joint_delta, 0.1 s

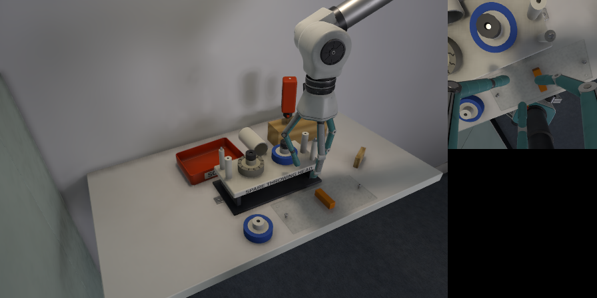R joints 10 106 -35 125 -91 63 37, 281 -403 114, -2 -1 -100, -99 13 2, 47, tips 0 -30 200, 25 15 200, -26 15 200. Torso joints 439. Base. Camera 260 207 586, 31 -75 -58, -94 -35 -4

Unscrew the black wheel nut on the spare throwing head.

R491400612442486627734492t500505499i495497499m505497499 B500500500
